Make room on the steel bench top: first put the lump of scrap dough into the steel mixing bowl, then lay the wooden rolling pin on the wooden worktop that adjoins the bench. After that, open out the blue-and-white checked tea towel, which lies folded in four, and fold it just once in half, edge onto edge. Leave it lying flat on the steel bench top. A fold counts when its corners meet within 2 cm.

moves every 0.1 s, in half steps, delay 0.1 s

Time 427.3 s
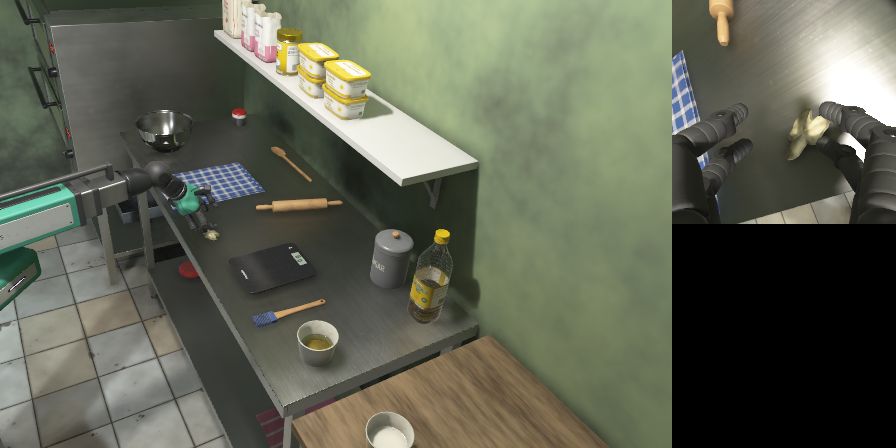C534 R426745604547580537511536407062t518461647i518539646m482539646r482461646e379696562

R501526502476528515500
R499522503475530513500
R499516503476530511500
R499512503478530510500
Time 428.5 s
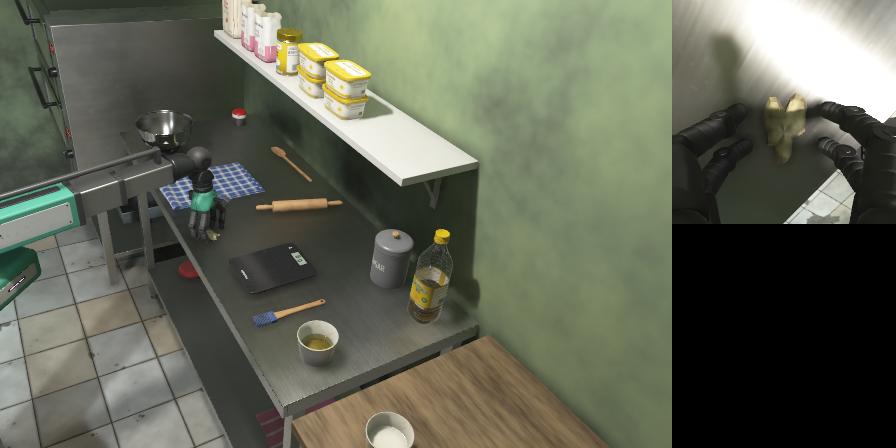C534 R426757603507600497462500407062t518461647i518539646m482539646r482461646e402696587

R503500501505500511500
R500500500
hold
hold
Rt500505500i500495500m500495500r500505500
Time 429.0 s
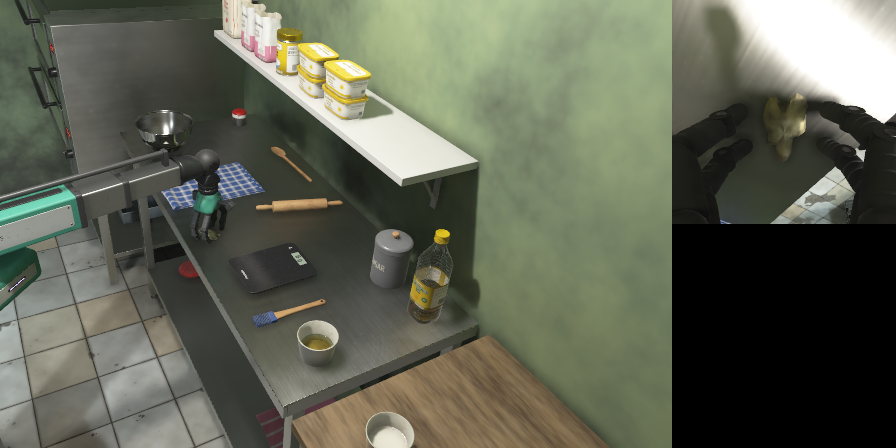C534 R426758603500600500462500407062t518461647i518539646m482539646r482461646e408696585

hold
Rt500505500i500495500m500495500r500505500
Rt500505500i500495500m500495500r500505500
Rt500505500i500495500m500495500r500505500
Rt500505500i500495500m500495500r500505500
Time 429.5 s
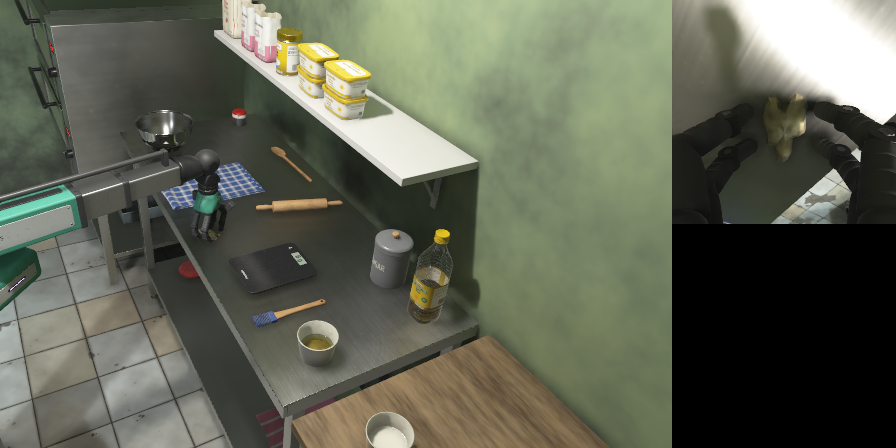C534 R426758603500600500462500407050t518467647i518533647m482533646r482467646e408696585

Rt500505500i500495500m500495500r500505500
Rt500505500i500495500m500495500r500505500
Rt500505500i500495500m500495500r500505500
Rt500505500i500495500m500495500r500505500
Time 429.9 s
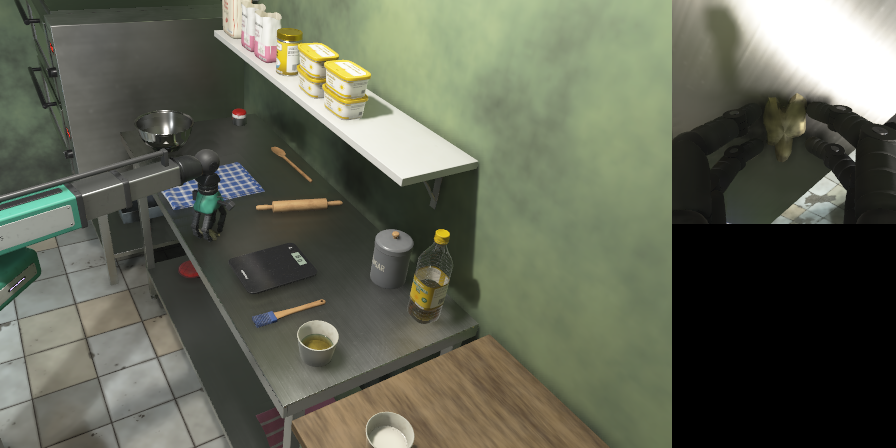C534 R426758603500600500462500407038t518474647i518527647m482527646r482473646e408696585

Rt500505500i500495500m500495500r500505500
Rt500505500i500495500m500495500r500505500
Rt500505500i500495500m500495500r500505500
Rt500505500i500495500m500495500r500505500
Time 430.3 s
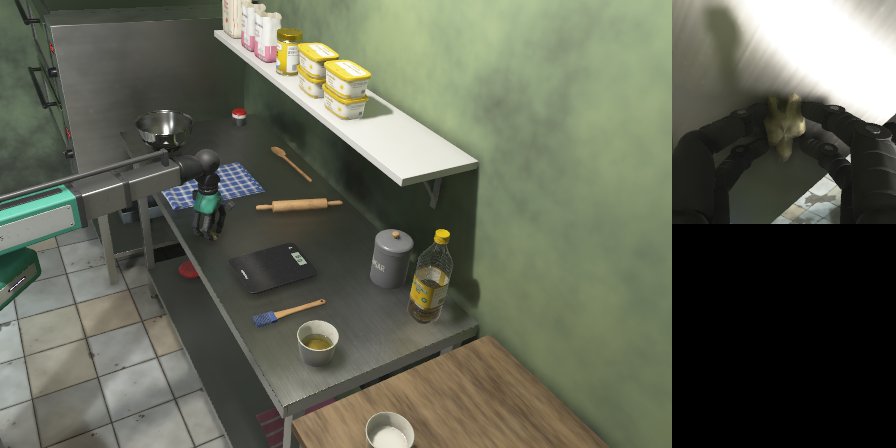C534 R426758603500600500462500407026t518480647i518522647m482521646r482478646e408696585

Rt500506500i500494500m500495500r500505500
Rt500506500i500494500m500495500r500505500
Rt500506499i500493499m500495500r500505500
Rt500507499i500493499m500495500r500506500
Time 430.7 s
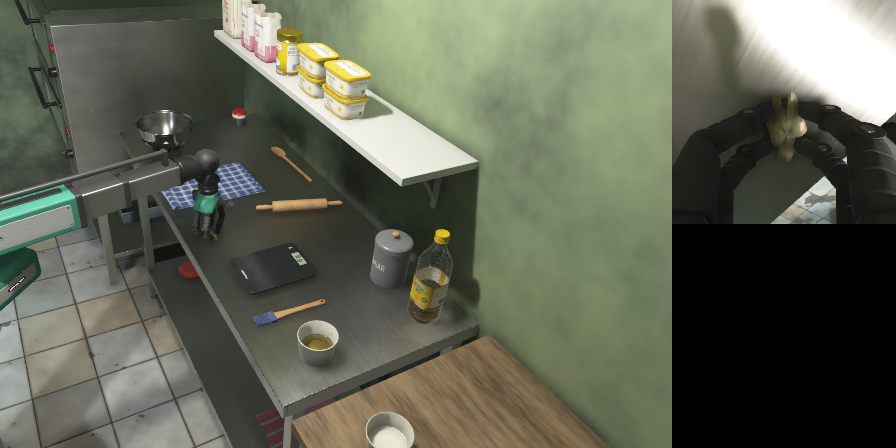C534 R426757603500600500462500407018t518485647i518519647m482516647r482483647e408696585

Rt500507499i500493499m500494500r500506499
Ri500493499m500494499r500507499
Rt500502499i500493499m500493499r500507499
Ri500492499m500493499r500507499
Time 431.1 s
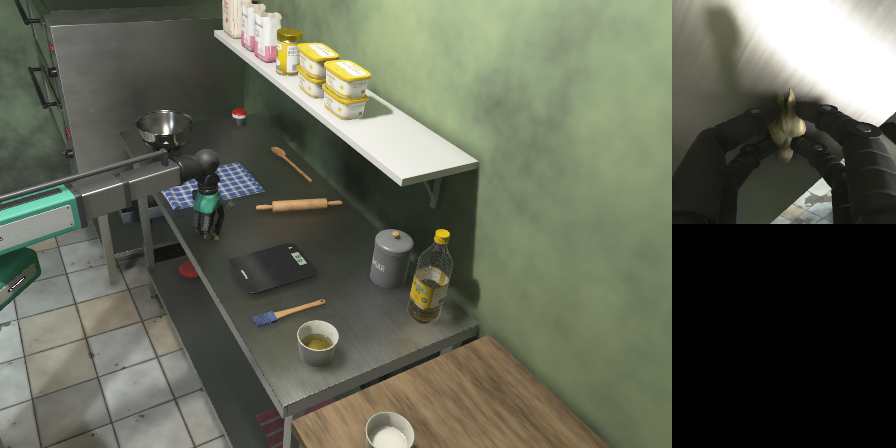C534 R426757603500600500462500407012t519489647i518517648m482512648r482486648e408696585

Rm500498499r500505499
Ri500492499m500498499r500503499
Ri500492499
Ri500492499
Ri500491499
hold
Rt500502499i500491498
Ri500491498
Rt500503499i500493498m500495498r500506498
Rt500507497i500489495m500490496r500510496
Ri500490496
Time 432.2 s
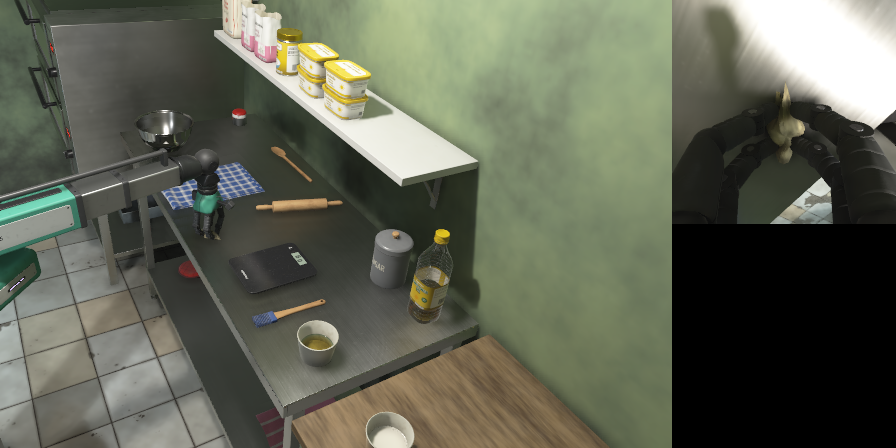C534 R426757602500600500462500407009t519488647i518513648m482513647r482487648e408696585

hold
hold
R499500503495500489500
R496498506490500478500m500493497
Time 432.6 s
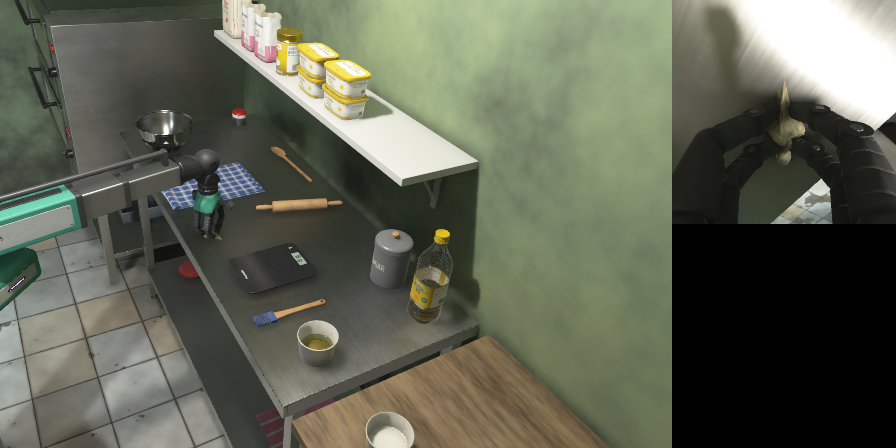C534 R426758603500600500462500407006t519490646i518511647m482511647r482489646e408696585

R491492509488498468500
R490486511487498462500
R481480522494494459500
R476476535504488461500
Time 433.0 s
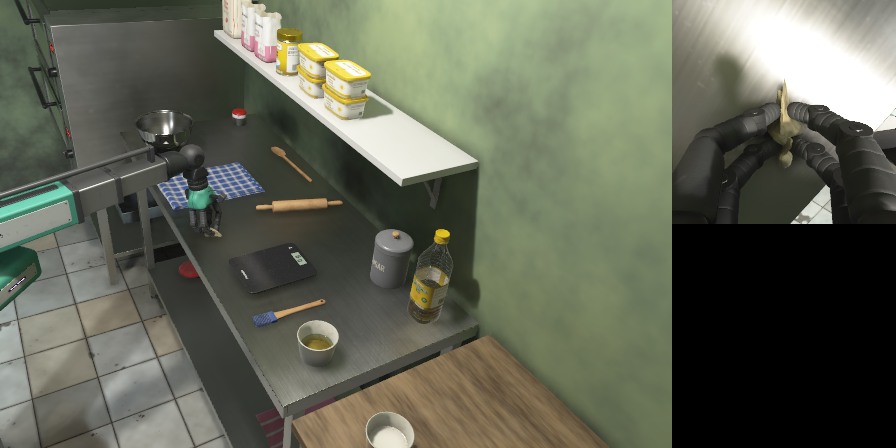C534 R425756604522597492463500407005t519490646i518510647m482510646r482490646e395696590

R471480544515480471500
R469484552527472481500
R469484553532470488500
R468480554533470490500
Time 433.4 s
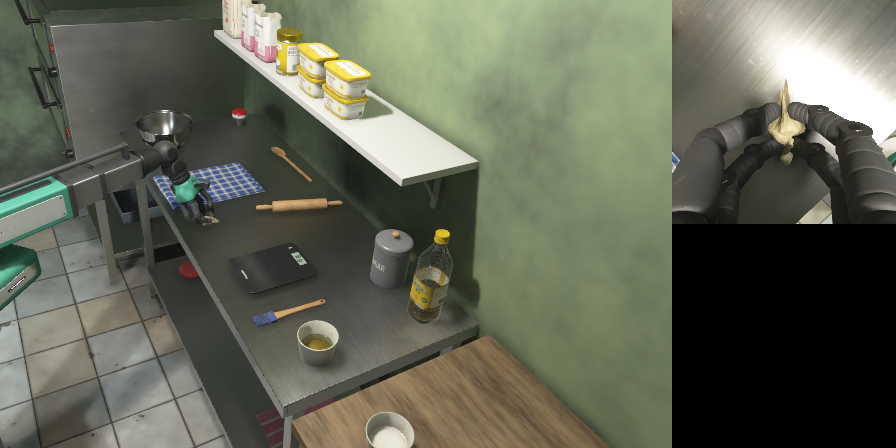C534 R420751614544590507479518404004t519490646i518510647m482510646r482490646e378696589

R469474553534472489500
R469466552534472487500
R469458553533472485500
R470452555532472483500
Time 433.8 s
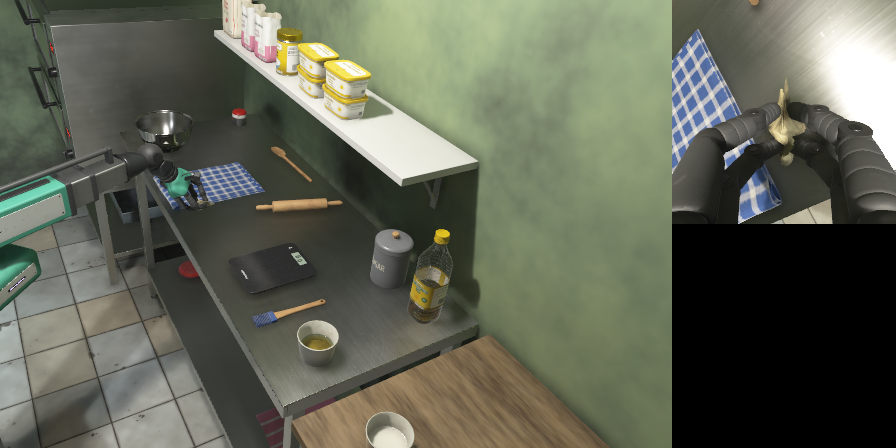C534 R413745627546580538502542409004t519490646i518510647m482510646r482490646e370696583

R467448559530472480500
R463446568528472479500
R458450581522472477500
R452456592515472476500
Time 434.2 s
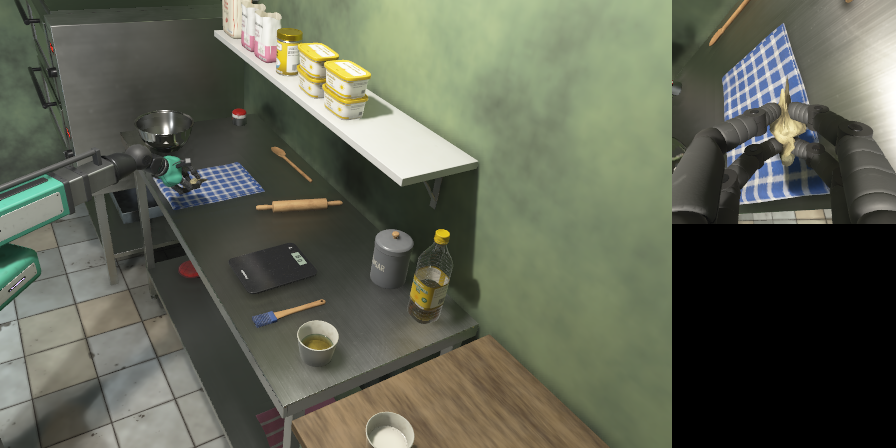C534 R405734641546561565528559424004t519490646i518510647m482510646r482490646e364696581

R449466600509472476500
R449474605503472477500
R447480605500474476500
R447480605500476476500
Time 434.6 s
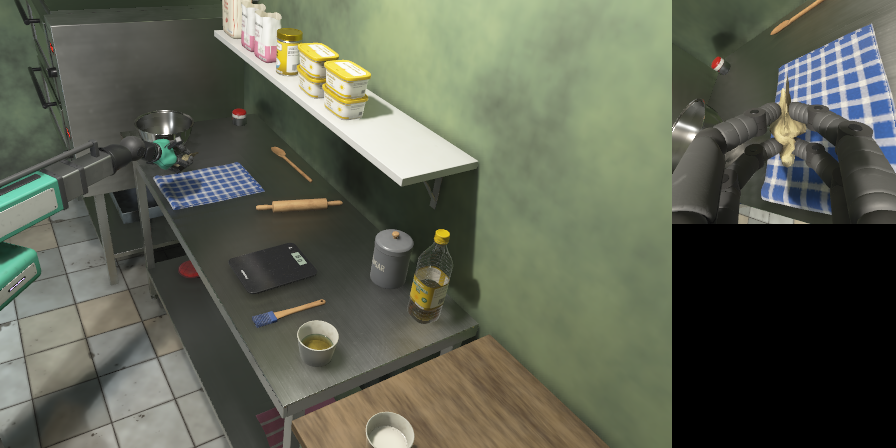C534 R394726664540548578554556437004t519491646i518510647m482510646r482491646e358696594

R447480605500476476500
R448482603499476474500
R446484604499476474500
R447488605497476475500
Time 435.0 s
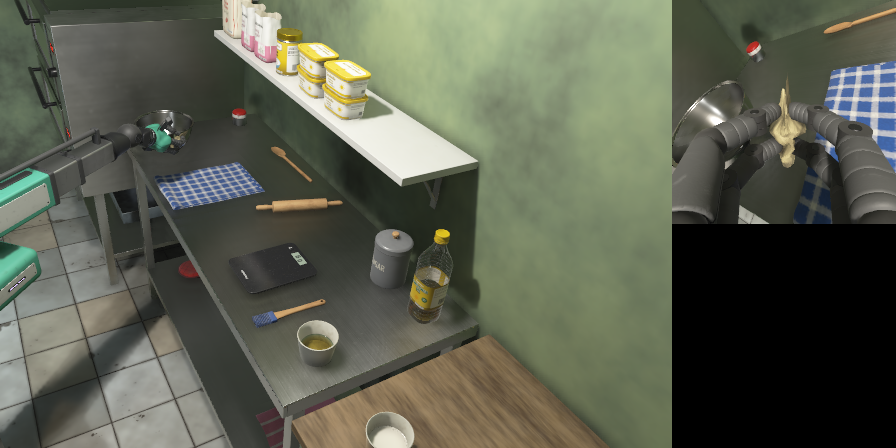C534 R382721687534541584574543449004t519491646i518510647m482510646r482491646e351696612

R448496607493478475500
R445504606488478475500
R447510605487478475500
R449516605484478479500
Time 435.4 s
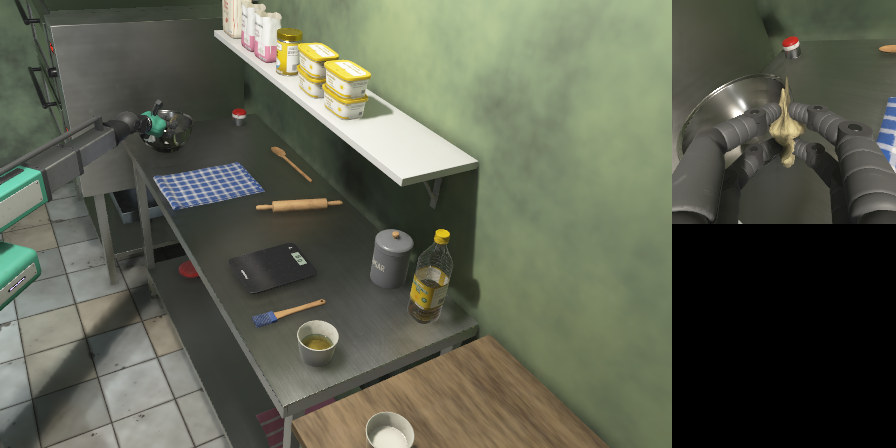C534 R369720712527540588589524461003t519491646i518510647m482510646r482491646e345696634

R449528605480478480500
R453538596473480484500
R464554571465484492500
R479566547461488500500
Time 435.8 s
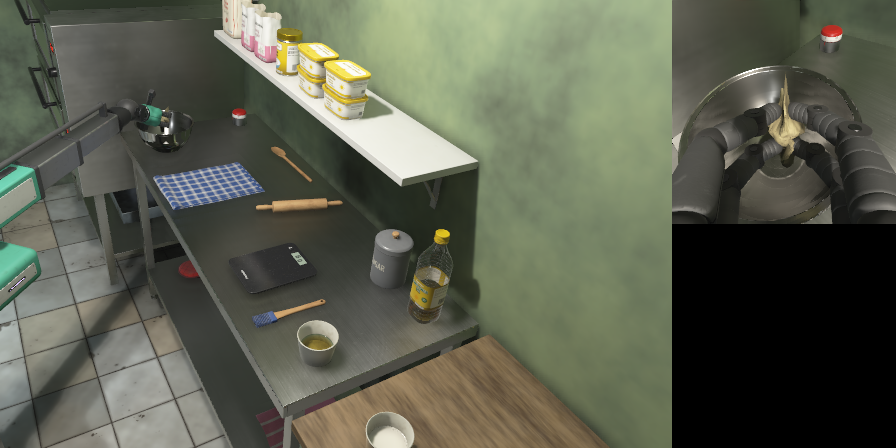C534 R358727734520550584597504474003t519491646i518510647m482510646r482491646e340696658

R491568524457494506500
R498566510456498509500
R500560504456500509500
R502554505456500509500
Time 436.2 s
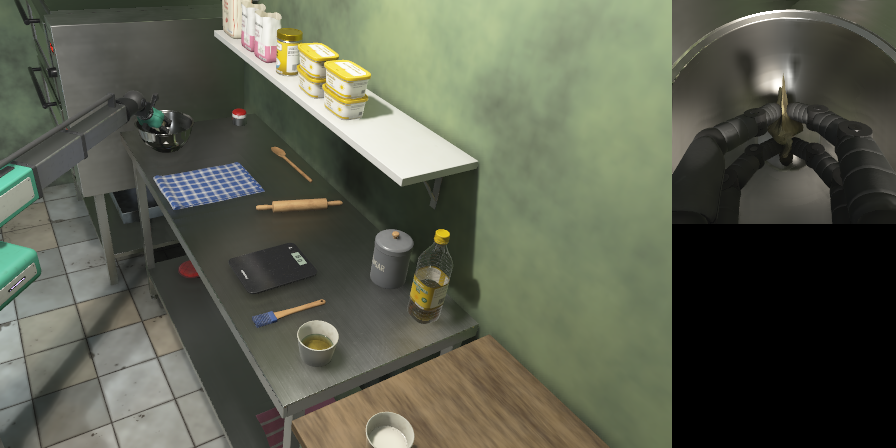C534 R355742741514575565598500479003t519491646i518510647m482510646r482491646e341696676

R502546505458500510500
R502536504460500509500
R502526504468500508500
R501516502478500505500
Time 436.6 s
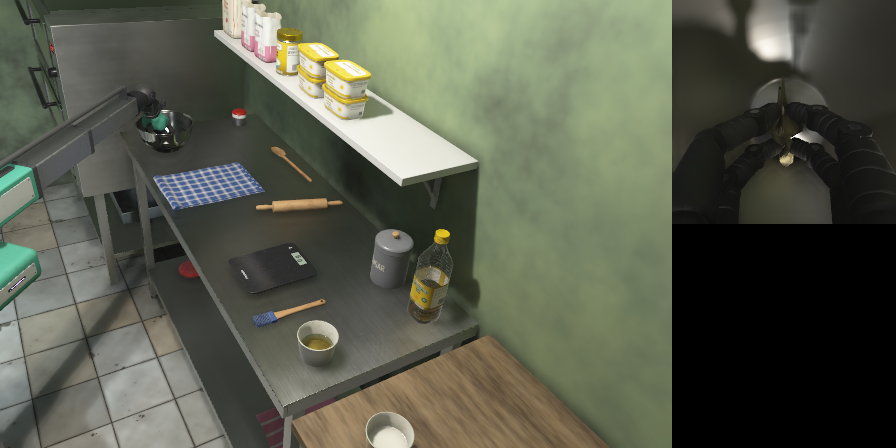C534 R355753741508592538598500479003t519491646i518509647m482510646r482491646e345696693

R500508500488500503500
hold
hold
hold
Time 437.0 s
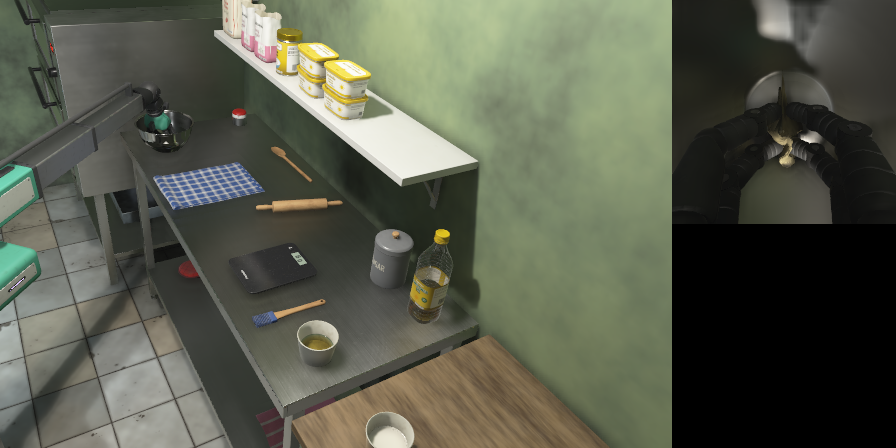C534 R355755741506596528598500479003t519491646i518509647m482510646r482491646e346696699

Rt500502499i500495497m500496498r500504498
Rt500495500i500503499m500503500r500496500
Rt500488501i500512500m500511501r500488501
Rt500487501i500514501m500513501r500486501
Rm500511501
Rm500506500
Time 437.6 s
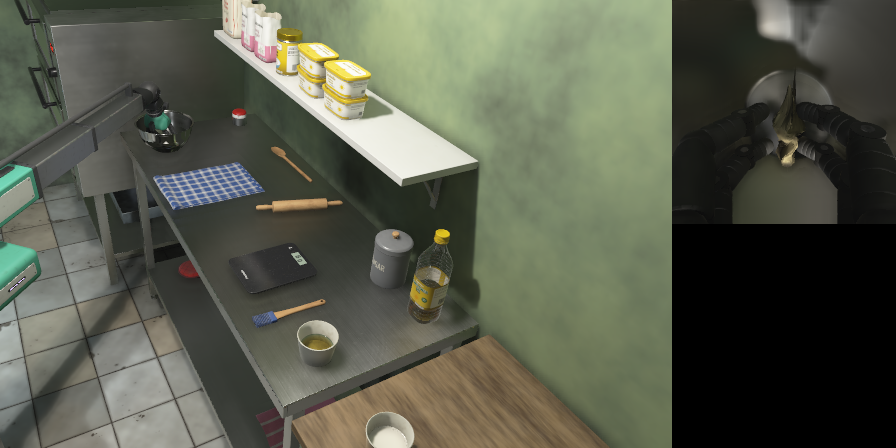C534 R355755741506596528598500479026t519479647i518520647m482520647r482480646e346696699

hold
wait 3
R500496500
R500486500e498488501
R500480500e498480501
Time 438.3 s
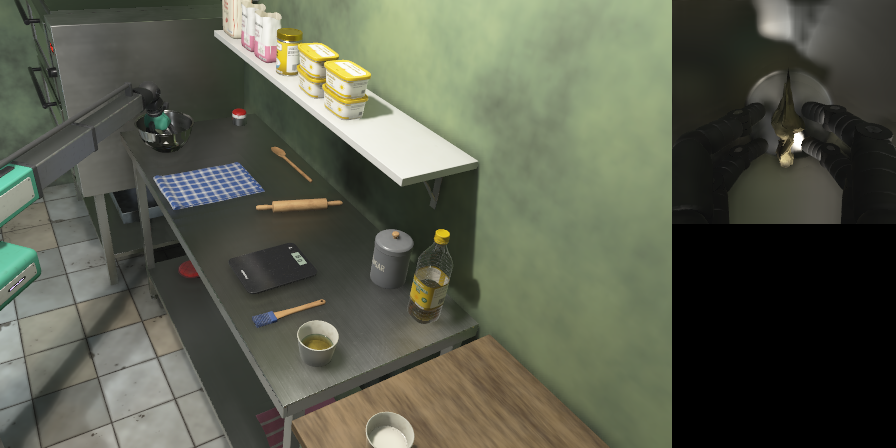C534 R355755741506596528598500479031t519476647i518524647m482524647r482476647e346696699

R500482500e498482501
hold
hold
hold
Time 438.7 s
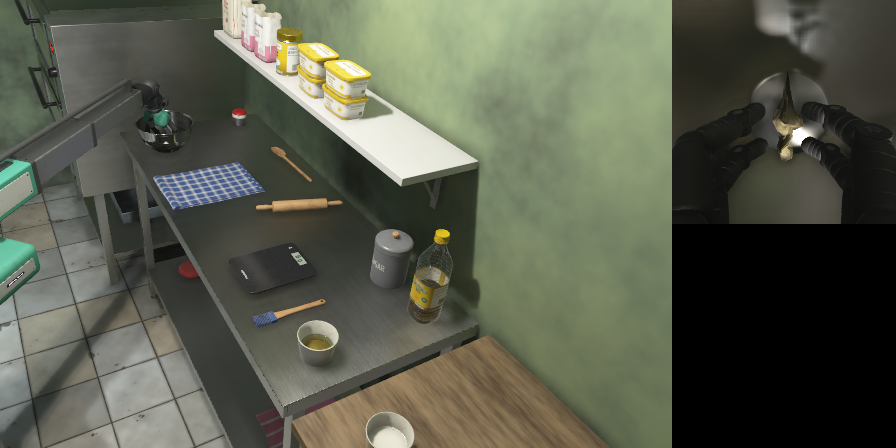C534 R355751741506596528598500479031t519476647i518524647m482524647r482476647e346692699

hold
R499490498514504496500t500498500i500502500m500501500r500498500
R498480496527506492500t500496500i500504500m500504500r500496500
R497468493534506489500r500496500
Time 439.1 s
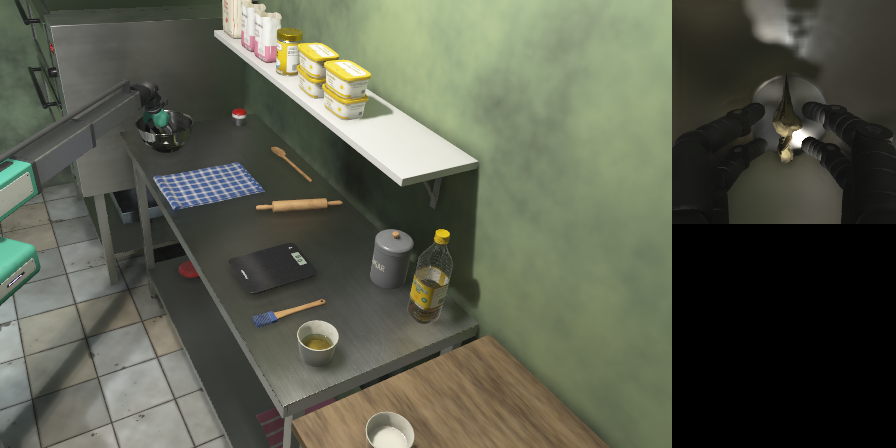C534 R355750741508593535597500477034t519475647i518525647m482525647r482475647e345693697

R499462494539508489500
R499454494542508490500
R499446494543508489500
R498440495543506489500
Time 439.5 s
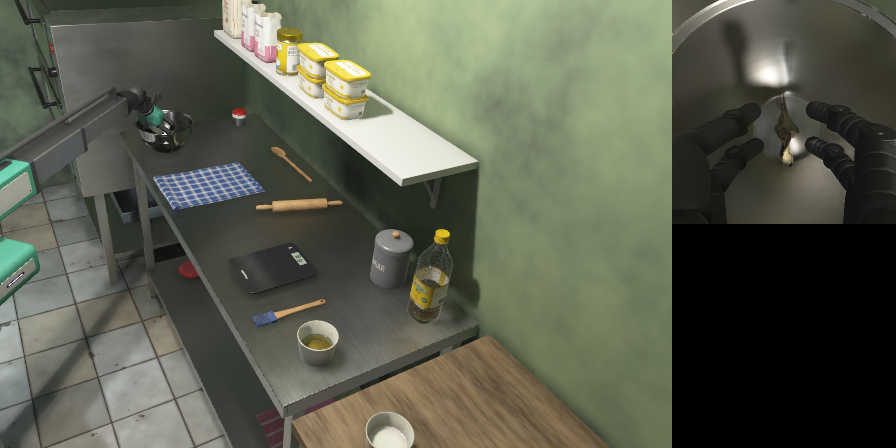C534 R355740740518578560596500472039t519473647i518527647m482528647r482472647e340693681

R499438494542506490500
R518442485535514491500
R536450473529522491500
R561470459516532493500
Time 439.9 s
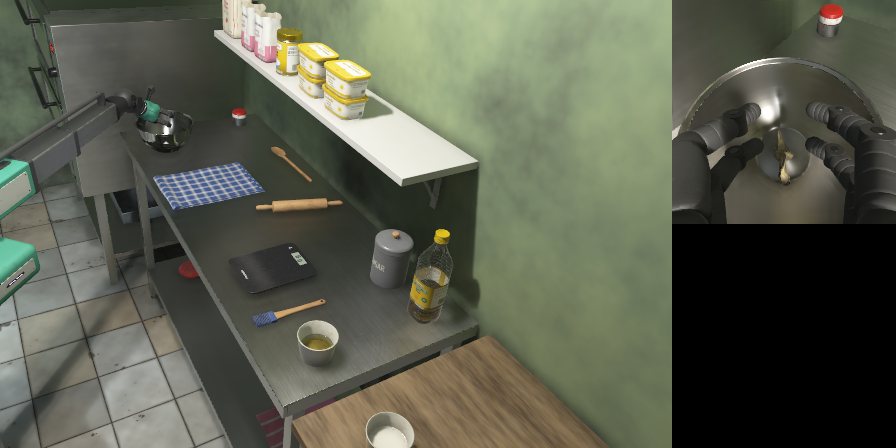C534 R358727738529556577593502463039t519473647i518528647m482528647r482472647e335693667

R577490452505538496500
R574496455500536496500
R560496464500530496500
R532498479501518497500
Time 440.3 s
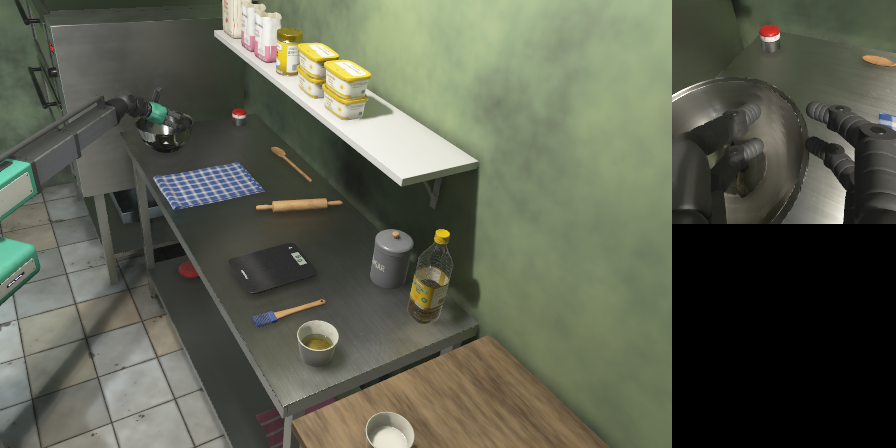C534 R373724728551551569581500441039t519473647i518528647m482528647r482472647e337693661

R510500493
hold
hold
R501520508490500507500
